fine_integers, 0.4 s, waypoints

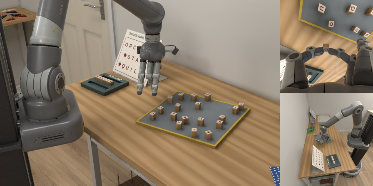R 496 185 86, -5 -7 -100, -55 -83 9, 12, tips 0 -20 158, 30 102 173, 0 15 160, -30 102 174. Base. Camera 45 -1201 748, 24 87 -44, 95 -30 -5
49607,18540,8556,29243,-8875,-367,1197,0,-1993,15767,3034,10216,17347,0,1534,15993,-3034,10193,17400,0,0,0

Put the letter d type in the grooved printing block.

44533,28847,8595,28177,-11346,-627,0,0,-1482,15495,3034,9682,17610,0,746,15598,-3034,10862,16935,10,3,1
